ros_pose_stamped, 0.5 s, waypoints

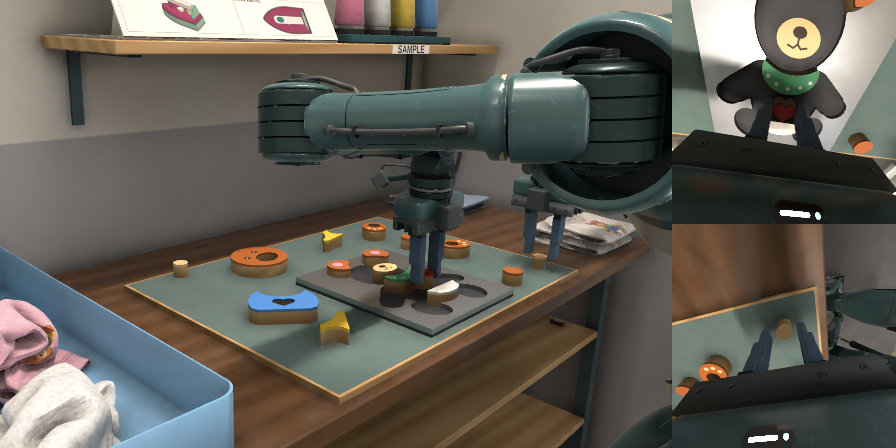R 307 -230 45, 0 0 -100, -100 1 0, 36. L 364 37 53, -1 -1 -100, -5 -100 1, 30. Base. Camera -184 841 401, 65 -71 -28, -73 -68 3
right_pose: {position: {x: 0.3071, y: -0.2304, z: 0.0447}, orientation: {x: -0.703, y: 0.711, z: 0.003, w: 0.000}}
right_gripper: {position: 0.0356}
left_pose: {position: {x: 0.3644, y: 0.0365, z: 0.0526}, orientation: {x: 1.000, y: -0.027, z: -0.002, w: 0.006}}
left_gripper: {position: 0.0301}
base: {forward: 0.0000, left: 0.0000, turn_left: 0.000}

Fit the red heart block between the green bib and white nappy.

right_pose: {position: {x: 0.3071, y: -0.2303, z: 0.0339}, orientation: {x: -0.703, y: 0.711, z: 0.003, w: 0.000}}
right_gripper: {position: 0.0196}
left_pose: {position: {x: 0.3643, y: 0.0361, z: 0.0390}, orientation: {x: 1.000, y: -0.027, z: -0.002, w: 0.006}}
left_gripper: {position: 0.0402}
base: {forward: -0.0002, left: -0.0001, turn_left: 0.000}
